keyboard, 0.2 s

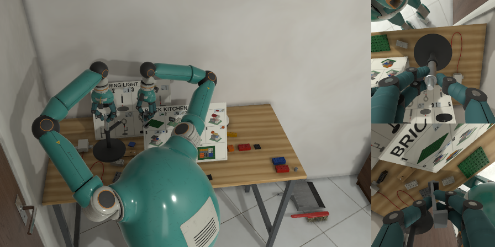R -150 1131 1304, -7 98 -19, 86 -3 -50, 0, tips 0 -7 145, 12 8 146, -12 8 146. L -308 1043 1193, -1 100 -2, -100 -1 -3, 5, tips 0 11 145, 12 -13 145, -12 -9 146. Base. Camera 1416, 2 67 75, 100 -3 0

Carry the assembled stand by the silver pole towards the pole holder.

L> x5 B 4 3 0.5
